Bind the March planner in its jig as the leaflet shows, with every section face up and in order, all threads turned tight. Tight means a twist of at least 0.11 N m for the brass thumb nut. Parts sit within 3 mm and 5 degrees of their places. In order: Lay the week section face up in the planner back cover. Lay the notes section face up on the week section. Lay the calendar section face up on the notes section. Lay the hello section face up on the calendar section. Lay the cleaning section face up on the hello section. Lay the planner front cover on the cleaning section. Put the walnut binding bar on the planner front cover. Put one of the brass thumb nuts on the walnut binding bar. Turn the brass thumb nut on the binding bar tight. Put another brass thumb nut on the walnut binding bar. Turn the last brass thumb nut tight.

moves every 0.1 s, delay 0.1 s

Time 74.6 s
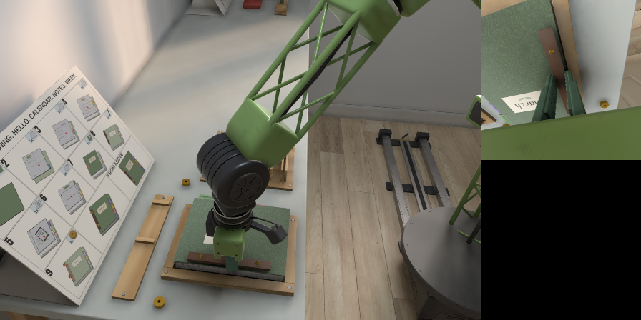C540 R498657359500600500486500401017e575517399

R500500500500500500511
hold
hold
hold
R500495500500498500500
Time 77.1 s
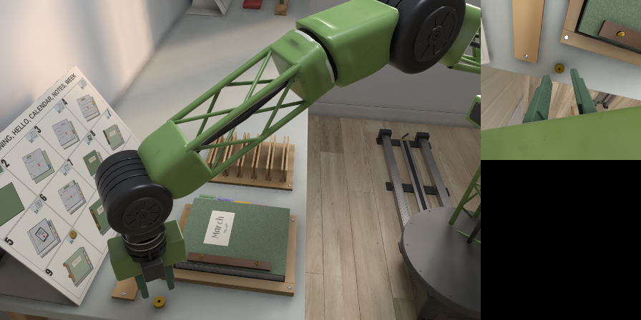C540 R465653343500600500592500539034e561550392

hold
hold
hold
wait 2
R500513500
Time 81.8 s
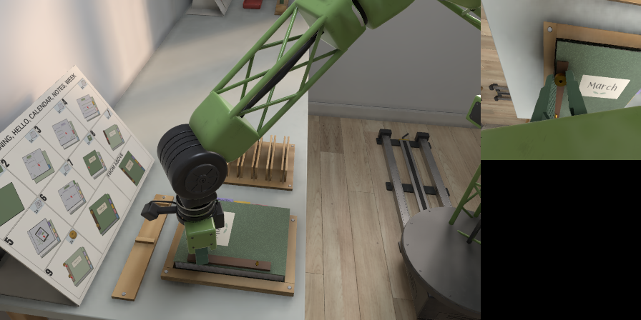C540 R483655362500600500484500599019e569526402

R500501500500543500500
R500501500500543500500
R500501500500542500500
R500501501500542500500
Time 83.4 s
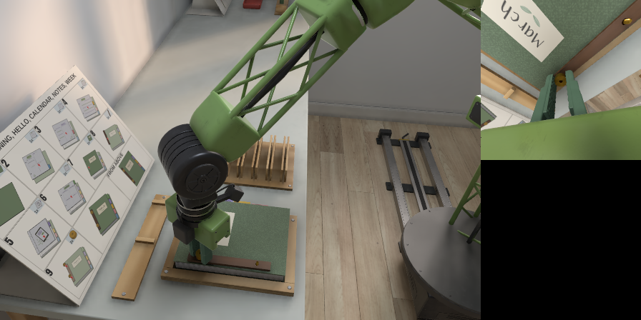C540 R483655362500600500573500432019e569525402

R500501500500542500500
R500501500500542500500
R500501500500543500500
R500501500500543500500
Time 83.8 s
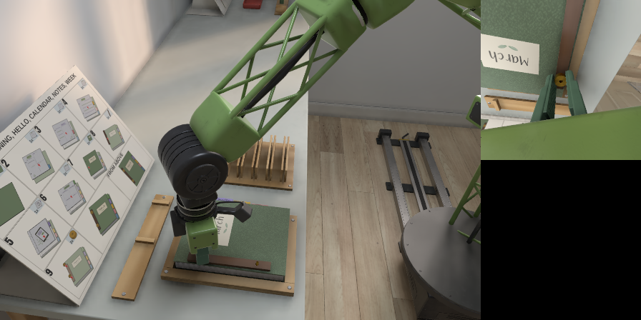C540 R483655362500600500520500402019e569525402

R500501500500542500500
R500501500500542500500
R500501500500543500500
R500501500500543500500
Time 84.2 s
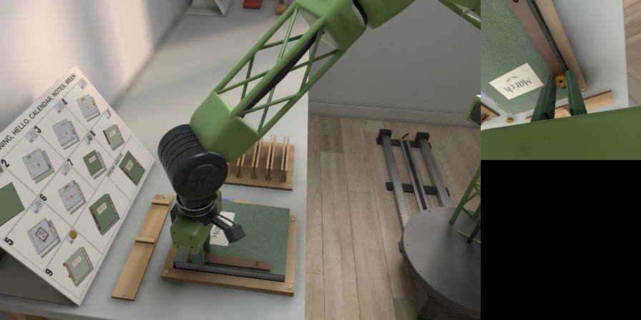C540 R483655362500600500459500409019e569525402

R500501500500543500500
R500501500500542500500
R500501500500542500500
R500500500500543500500
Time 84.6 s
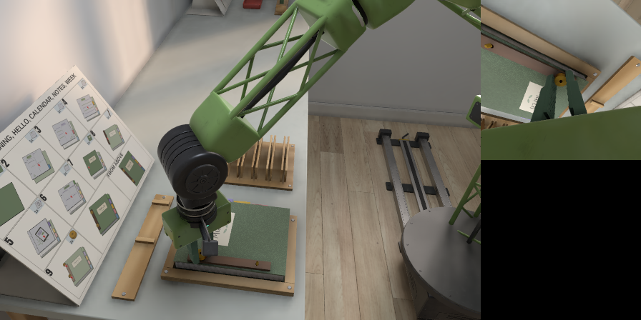C540 R483655362500600500410500457019e569526402

R500500500500543500500
R500500500500542500500
R500500500500542500500
R500500500500542500500
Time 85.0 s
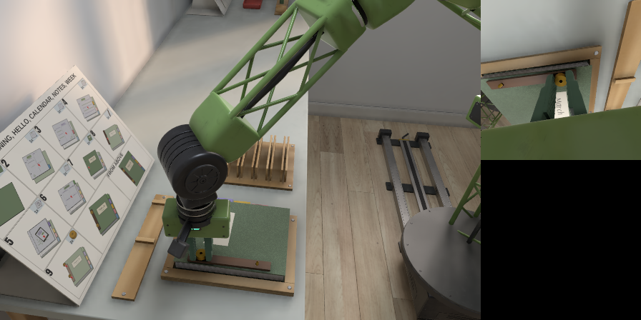C540 R483655362500600500401500510019e569526402

R500500500500542500500
R500500500500542500500
R500500500500539500510
R500500500500525500509
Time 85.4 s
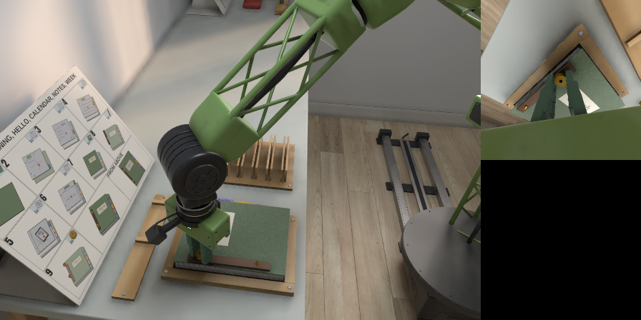C540 R483655362500600500425500567019e569526402

hold
hold
R500500500500500500500
hold
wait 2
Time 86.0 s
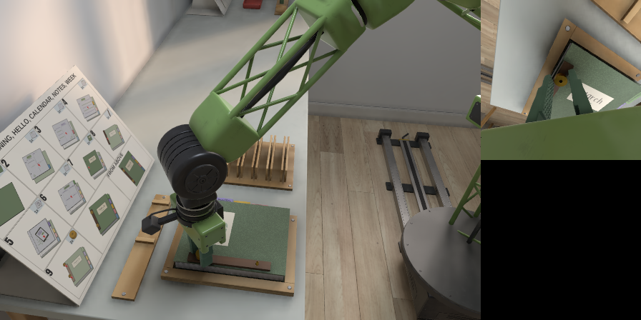C540 R483655362500600500442500582028e569526402

hold
R500500500500483500500
R500500500500466500500
R500500500500459500500
R500500500500459500500
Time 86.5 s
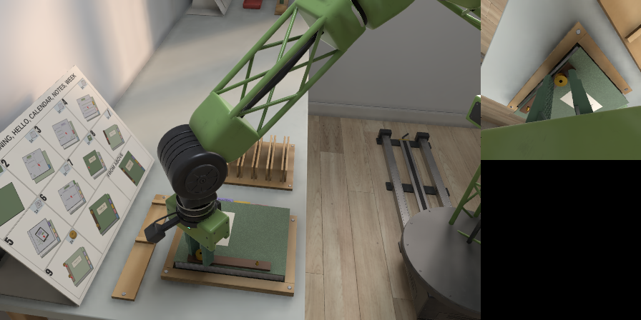C540 R483655362500600500419500559028e569526402

R500500500500459500500
R500500500500459500500
R500500500500459500500
R500500500500459500500
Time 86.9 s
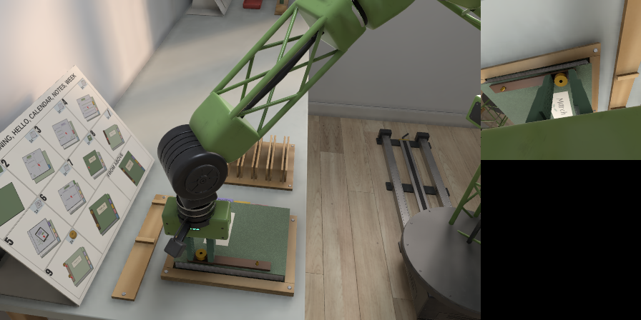C540 R483655362500600500400500502028e569526402

R500500500500459500500
R500500500500459500500
R500499500500459500500
R500499500500459500500
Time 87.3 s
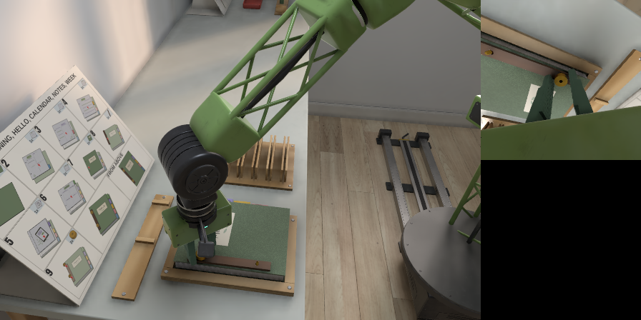C540 R483655362500600500417500445028e569525402

R500500500500459500500
R500501500500459500500
R500500500500459500500
R500499500500459499500
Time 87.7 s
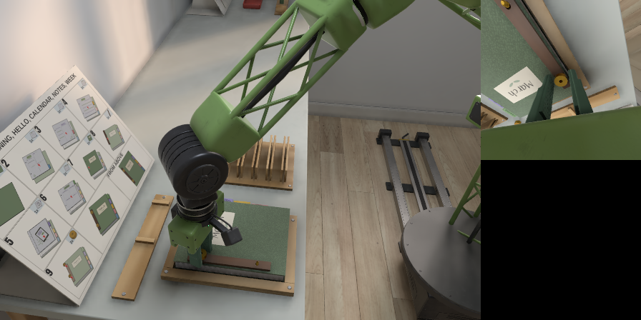C540 R483655362500600500463500407028e569525402

R500500500500459499500
R500500500500458500500
R500500500500458500500
R500499500500459500500
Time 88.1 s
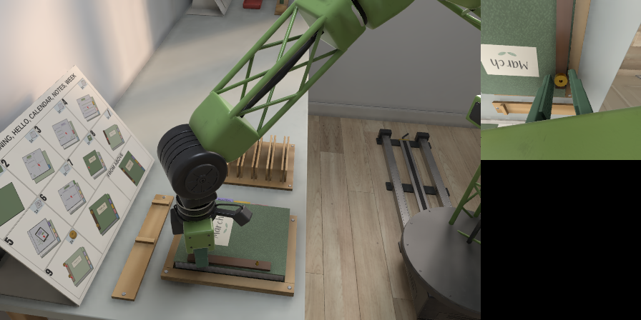C540 R483655362500600500524500403028e569525402

R500501500500459500500
R500499500500459500500
R500499500500459500500
R500500500500459500500
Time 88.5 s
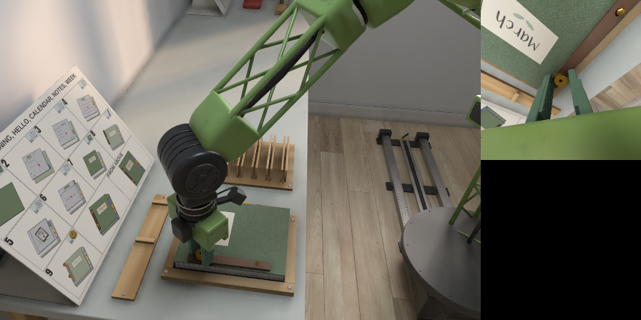C540 R483655362500600500575500434028e569525402

R500500500500459500500
R500500500500459500500
R500500500500459500500
R500500500500459500500
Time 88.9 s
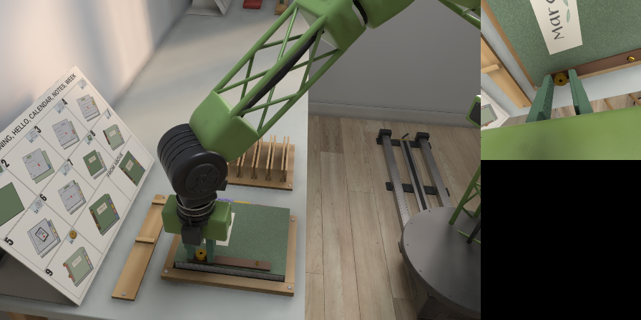C540 R483655362500600500599500489028e569525402

R500500500500459500500
R500500500500459500500
R500499500500459500500
R500500500500459500500
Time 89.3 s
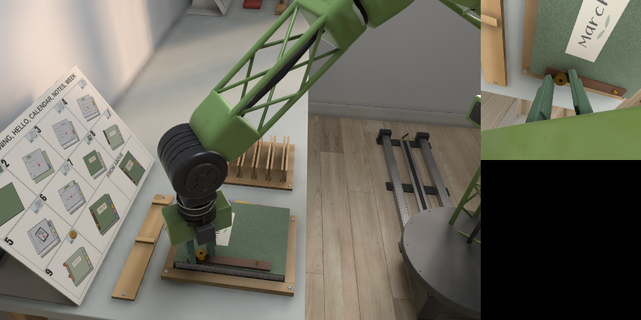C540 R483655362500600500588500548028e569525402

R500500500500459500500
R500500500500459500500
R500500500500459500500
R500500500500462500472
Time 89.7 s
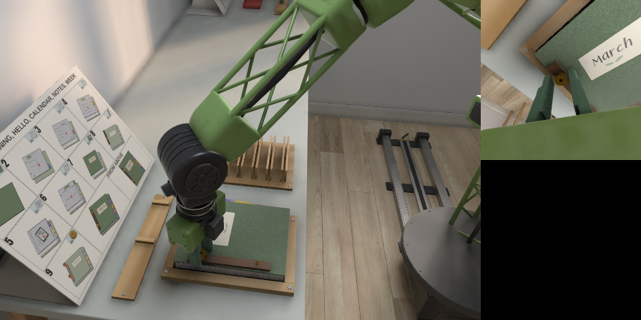C540 R483655362500600500544500590028e569525402

R500500500500476500500
R500500500500491500500
hold
hold
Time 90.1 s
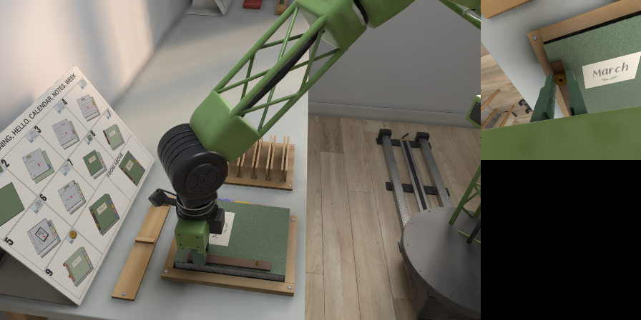C540 R483655362500600500516500599020e569525402

hold
hold
R500499500500517500500
R500499500500534500500
R500499500500541500500
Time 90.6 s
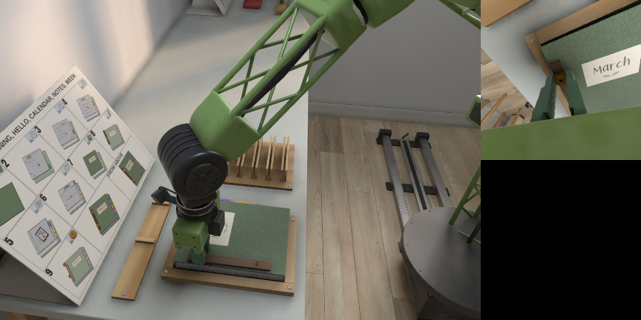C540 R483655362500600500533500594019e569525402

R500499500500541500500
R500499500500541500500
R500499500500541500500
R500499501500541500500
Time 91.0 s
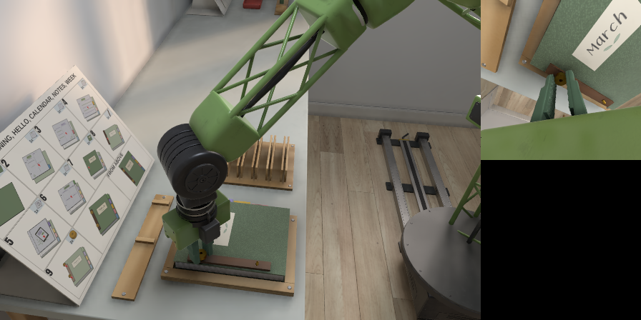C540 R483655362500600500581500559019e569525402

R500499501500541500500
R500499500500541500500
R500499500500541500500
R500499500500541500500
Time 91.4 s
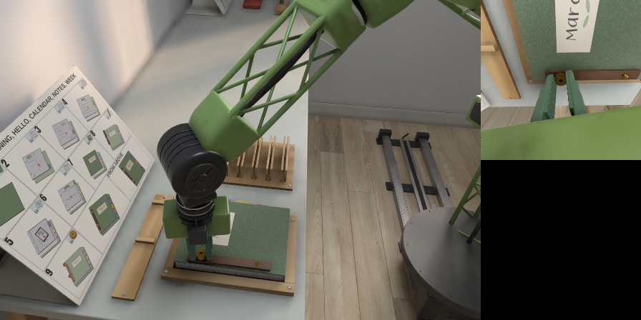C540 R483655362500600500600500502019e569525402

R500499500500541500500
R500499500500541500500
R500499500500542500500
R500499500500542500500
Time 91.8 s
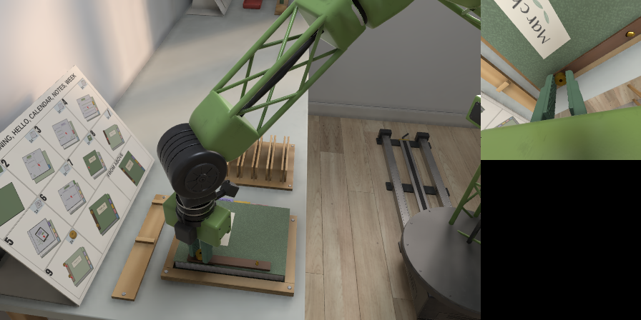C540 R483655362500600500583500444019e569525402

R500499500500541500500
R500499500500541500500
R500499500500541500500
R500499500500541500500
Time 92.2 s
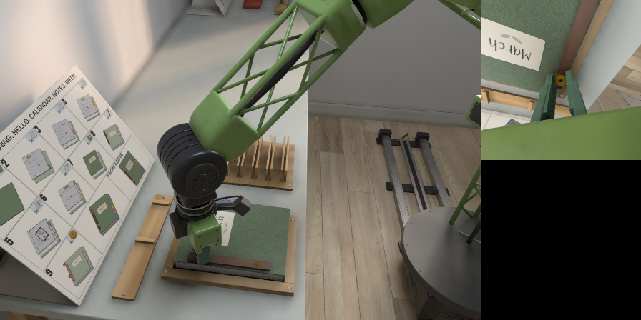C540 R483655362500600500536500407019e569525402

R500499500500541500500
R500499500500541500500
R500499500500541500500
R500499500500541500500
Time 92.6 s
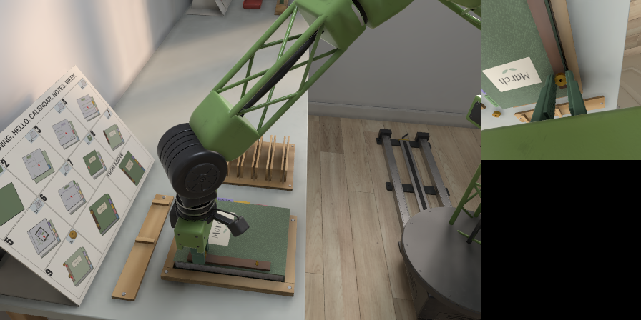C540 R483655362500600500476500403019e569525402

R500499500500541500500
R500499500500541500500
R500499500500541500500
R500499500500541500500
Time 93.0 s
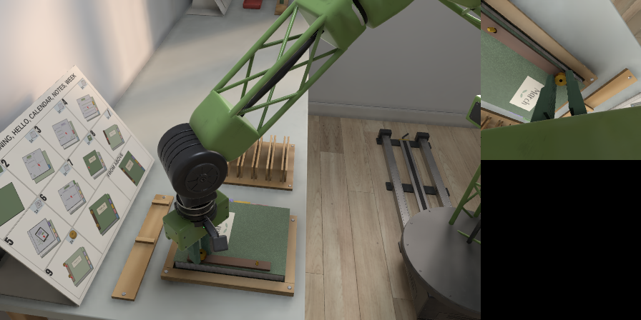C540 R483655362500600500425500434019e569525402

R500499500500541500500
R500499500500541500500
R500499500500541500500
R500499500500542500500
